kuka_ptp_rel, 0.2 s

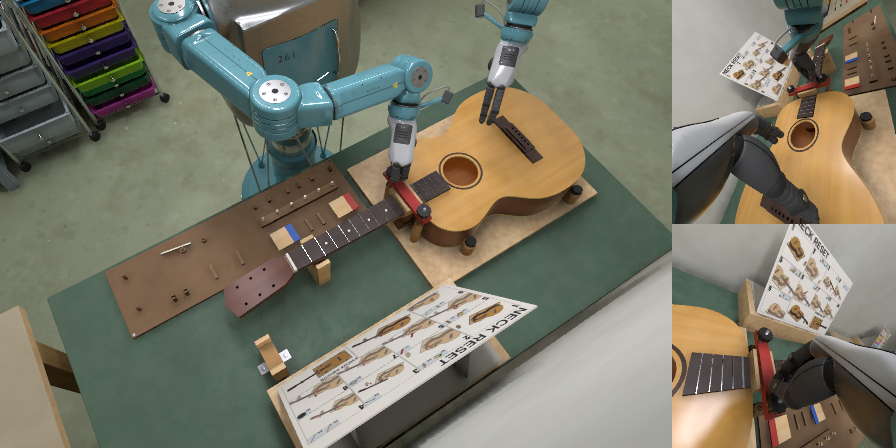R joints 97 -8 -94 79 61 -109 125, 492 43 171, 1 0 -100, 74 -67 1, 0, tips 23 44 121, 22 55 124, 6 55 124. L joints 80 76 -63 113 96 -65 -9, 462 302 229, 0 0 -100, -71 71 0, 96, tips 15 12 123, 21 -106 124, 4 -106 125. Torso joints 317. Base. Camera 919 -389 1089, -38 24 -89, 52 85 0

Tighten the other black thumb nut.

R: PTP_REL {A1 0.52, A2 1.32, A3 -0.16, A4 2.52, A5 -0.69, A6 1.25, A7 -2.27}
R: GRIP(14.3)
R: SET_thumb({thumb_x -2.0, thumb_y -8.3, thumb_z 2.6})
R: SET_index({index_x 0.2, index_y 4.5, index_z 0.9})
R: SET_middle({middle_x 1.1, middle_y 5.6, middle_z 1.4})
L: PTP_REL {A1 0.06, A2 -0.33, A3 -0.04, A4 -0.21, A5 -0.16, A6 -0.14, A7 0.12}
